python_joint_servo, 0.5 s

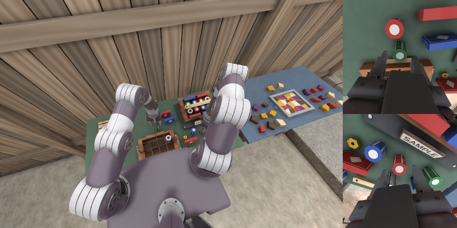R joints 36 41 38 101 -39 -1 -35, 309 -367 90, 1 0 -100, 61 -79 0, 57. L joints -31 73 -9 93 0 23 16, 444 -41 91, -1 0 -100, -26 -97 0, 57. Torso joints 887. Base. Camera 8 -24 908, 50 -16 -85, -31 -95 0
right.servo_j([0.624, 0.717, 0.669, 1.755, -0.672, -0.010, -0.612])
right.gripper.move(0.057)
left.servo_j([-0.538, 1.281, -0.151, 1.617, 0.001, 0.400, 0.275])
left.gripper.move(0.057)
torso.move(0.887)
base.move(0.000, 0.000, 0.000)

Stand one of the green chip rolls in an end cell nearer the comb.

right.servo_j([0.622, 0.706, 0.692, 1.737, -0.671, -0.006, -0.611])
left.servo_j([-0.544, 1.300, -0.146, 1.604, 0.000, 0.390, 0.283])
